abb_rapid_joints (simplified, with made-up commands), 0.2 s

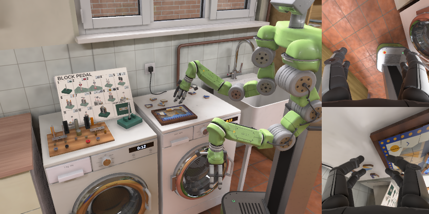R joints 25 -15 68 66 149 116 24, 546 -382 917, 42 -6 -90, -4 100 -8, 51, tips 18 -33 147, 18 34 146, -18 33 147, -18 -33 146. L joints 11 -36 61 85 56 -143 135, 380 257 811, 0 0 -100, 0 -100 0, 126, tips 18 74 147, 18 -74 147, -18 -74 147, -18 74 147. Torso joints 677. Base. Camera 567 1179 1603, 5 -90 -43, -100 -5 -1
T_ROB_R: MoveAbsJ [25.4,-15.1,68.1,66.1,148.7,116.4,24.4], v10, fine, tool0;
T_ROB_R: g_MoveTo 51.1;
T_ROB_R: Set_thumb [18.2,-33.3,146.5];
T_ROB_R: Set_index [18.4,33.7,146.4];
T_ROB_R: Set_middle [-18.4,32.7,146.6];
T_ROB_R: Set_ring [-18.4,-32.5,146.1];
T_ROB_L: MoveAbsJ [11.3,-35.6,60.8,85.4,56.4,-143.3,135.1], v10, fine, tool0;
T_ROB_L: g_MoveTo 126.1;
T_ROB_L: Set_thumb [18.4,74.0,146.6];
T_ROB_L: Set_index [18.4,-74.1,146.5];
T_ROB_L: Set_middle [-18.4,-74.1,146.5];
T_ROB_L: Set_ring [-18.4,74.1,146.5];
Set_torso [676.6];
Set_base [0.0,0.0,0.0];

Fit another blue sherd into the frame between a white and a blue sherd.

T_ROB_R: MoveAbsJ [32.8,-13.4,67.0,65.8,145.9,117.4,31.2], v400, fine, tool0;
T_ROB_R: g_MoveTo 51.0;
T_ROB_R: Set_thumb [18.1,-32.8,147.0];
T_ROB_R: Set_index [18.4,33.5,146.2];
T_ROB_R: Set_middle [-18.4,32.7,146.0];
T_ROB_R: Set_ring [-18.4,-33.1,146.1];
